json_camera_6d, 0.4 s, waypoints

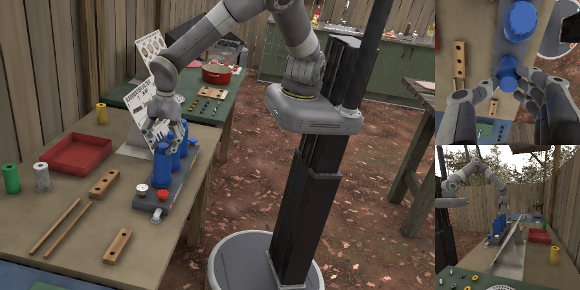R -190 -1 1205, -12 87 48, 99 13 1, 37, tips 0 -29 175, 30 26 177, 0 31 178, -30 26 177. Base. Camera 813, 12 -87 -48
{"arm": {"position": [-0.190, -0.001, 1.205], "rotation": [0.049, -0.478, 0.877, 0.992, 0.128, 0.014], "gripper": 0.037, "thumb": [0.000, -0.029, 0.175], "index": [0.030, 0.026, 0.177], "middle": [0.000, 0.031, 0.178], "ring": [-0.030, 0.026, 0.177]}, "base": [0.000, 0.000, 0.000]}

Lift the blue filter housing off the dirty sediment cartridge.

{"arm": {"position": [-0.190, -0.002, 1.205], "rotation": [-0.708, -0.413, 0.573, 0.696, -0.274, 0.663], "gripper": 0.022, "thumb": [0.000, -0.021, 0.173], "index": [0.030, 0.023, 0.176], "middle": [0.000, 0.022, 0.176], "ring": [-0.030, 0.023, 0.176]}, "base": [0.000, 0.000, 0.000]}
